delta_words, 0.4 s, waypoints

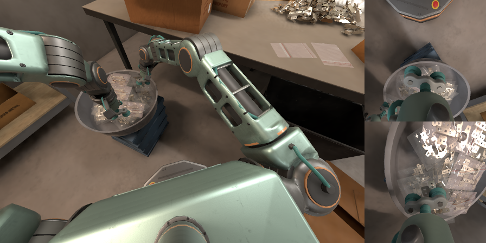R -227 512 540, -39 92 -2, -83 -36 -44, 0. L -249 415 260, 0 100 0, -96 0 -27, 40. Camera 1091, 0 88 48, 100 0 0

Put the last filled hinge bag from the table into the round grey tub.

R left 14 down 43 away 9 tipaway 0 L right 0
